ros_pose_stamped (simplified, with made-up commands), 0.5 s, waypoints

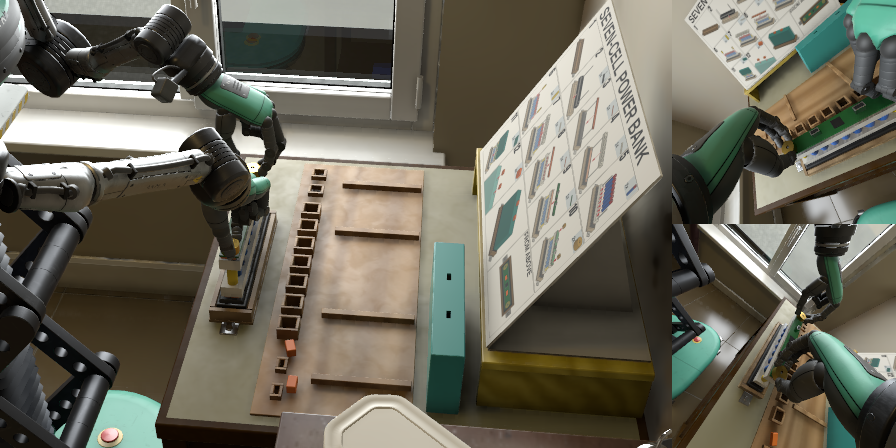R 386 -60 921, 1 1 -100, -5 100 1, 14, tips 11 32 124, 25 59 125, 7 63 125, -10 40 61, -21 40 55. L 385 116 922, 3 0 -100, -100 -5 -3, 15, tips 18 -33 124, 24 -64 126, 5 -62 125, -10 -40 60, -21 -40 54. Base. Camera 626 -1024 1714, -8 79 -61, 99 11 0
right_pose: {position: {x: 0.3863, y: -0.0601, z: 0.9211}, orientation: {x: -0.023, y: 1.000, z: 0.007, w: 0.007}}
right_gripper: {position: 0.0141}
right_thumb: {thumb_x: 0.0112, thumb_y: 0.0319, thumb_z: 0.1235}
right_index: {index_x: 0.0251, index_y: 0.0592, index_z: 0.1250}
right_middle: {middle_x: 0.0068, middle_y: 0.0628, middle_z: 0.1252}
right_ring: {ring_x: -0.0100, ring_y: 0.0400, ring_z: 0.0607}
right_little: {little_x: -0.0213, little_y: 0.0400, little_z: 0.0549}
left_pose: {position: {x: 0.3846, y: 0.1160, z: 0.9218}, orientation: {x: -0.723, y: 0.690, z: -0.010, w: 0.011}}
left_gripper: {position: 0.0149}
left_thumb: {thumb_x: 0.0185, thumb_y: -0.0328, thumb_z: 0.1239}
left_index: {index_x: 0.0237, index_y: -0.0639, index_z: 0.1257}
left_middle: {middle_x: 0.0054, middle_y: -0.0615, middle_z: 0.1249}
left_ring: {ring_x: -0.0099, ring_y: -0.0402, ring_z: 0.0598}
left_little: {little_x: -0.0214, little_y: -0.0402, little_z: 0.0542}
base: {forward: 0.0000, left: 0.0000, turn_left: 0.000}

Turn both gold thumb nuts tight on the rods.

right_pose: {position: {x: 0.3865, y: -0.0601, z: 0.9218}, orientation: {x: 0.118, y: 0.993, z: 0.007, w: 0.007}}
right_gripper: {position: 0.0006}
right_thumb: {thumb_x: 0.0216, thumb_y: 0.0571, thumb_z: 0.1145}
right_index: {index_x: 0.0217, index_y: 0.0461, index_z: 0.1201}
right_middle: {middle_x: 0.0059, middle_y: 0.0483, middle_z: 0.1187}
right_ring: {ring_x: -0.0099, ring_y: 0.0410, ring_z: 0.0577}
right_little: {little_x: -0.0215, little_y: 0.0413, little_z: 0.0516}
left_pose: {position: {x: 0.3845, y: 0.1164, z: 0.9215}, orientation: {x: -0.619, y: 0.785, z: -0.013, w: 0.008}}
left_gripper: {position: 0.0003}
left_thumb: {thumb_x: 0.0136, thumb_y: -0.0570, thumb_z: 0.1140}
left_index: {index_x: 0.0217, index_y: -0.0479, index_z: 0.1197}
left_middle: {middle_x: 0.0054, middle_y: -0.0505, middle_z: 0.1199}
left_ring: {ring_x: -0.0099, ring_y: -0.0412, ring_z: 0.0568}
left_little: {little_x: -0.0216, little_y: -0.0420, little_z: 0.0509}
